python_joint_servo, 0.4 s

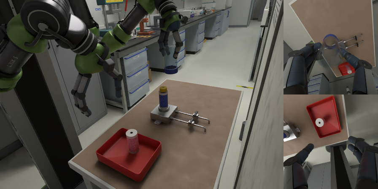R joints -31 9 114 33 -97 134, 433 58 188, 0 -1 -100, -3 -100 1, 89, tips 0 -54 146, 12 53 147, -12 53 147. L joints 39 3 129 35 -105 138, 410 414 226, 0 1 -100, 94 -35 0, 44, tips 0 31 145, 12 -31 146, -12 -31 146. Torso joints 730. Camera 798 -149 410, -63 62 -47, 73 68 -9
right.servo_j([-0.537, 0.163, 1.983, 0.574, -1.699, 2.347])
right.gripper.move(0.089)
right.move_thumb(0.000, -0.054, 0.146)
right.move_index(0.012, 0.053, 0.147)
right.move_middle(-0.012, 0.053, 0.147)
left.servo_j([0.687, 0.053, 2.250, 0.609, -1.840, 2.406])
left.gripper.move(0.044)
left.move_thumb(0.000, 0.031, 0.145)
left.move_index(0.012, -0.031, 0.146)
left.move_middle(-0.012, -0.031, 0.146)
torso.move(0.730)

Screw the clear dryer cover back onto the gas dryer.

right.servo_j([-0.538, 0.164, 1.982, 0.572, -1.700, 2.348])
right.gripper.move(0.090)
right.move_index(0.012, 0.053, 0.146)
left.servo_j([0.427, 0.038, 2.263, 0.616, -1.842, 2.407])
left.gripper.move(0.029)
left.move_thumb(0.000, 0.014, 0.141)
left.move_index(0.012, -0.016, 0.143)
left.move_middle(-0.012, -0.017, 0.143)
